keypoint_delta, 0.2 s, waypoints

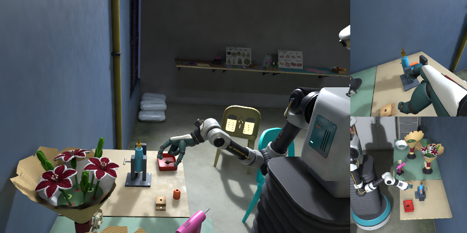R 11 559 841, -42 71 -56, -81 -1 59, 67, tips 15 6 124, 23 89 126, 6 87 125, -10 40 66, -21 39 60. Base. Camera 697, 3 39 92, 100 -7 0

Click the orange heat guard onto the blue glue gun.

R514525492511500501515502483t500504500i500497500m500495500r500500500l500500500 B500500500
